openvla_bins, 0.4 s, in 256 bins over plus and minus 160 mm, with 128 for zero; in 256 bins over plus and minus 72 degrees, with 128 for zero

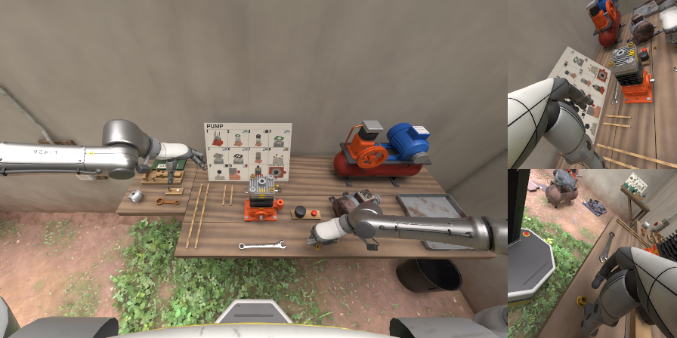R 259 300 732, 0 66 76, -100 3 -3, 15, tips 16 29 122, 18 73 123, 7 47 80, -11 44 71. L -233 17 650, 0 66 76, -79 47 -41, 104, tips 9 10 133, 25 -111 135, 7 -113 136, -11 -113 132. Base. Head 0 49. Camera 781, 0 -66 -75

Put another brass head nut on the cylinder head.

127 136 137 128 128 126 38 128 128 128 128 128 128 128 128 128 128 128 128 128 128 128 128 128 128 254 128 128 128 128 128 128 128 128 128 128 128 128 128 128 128 128 128
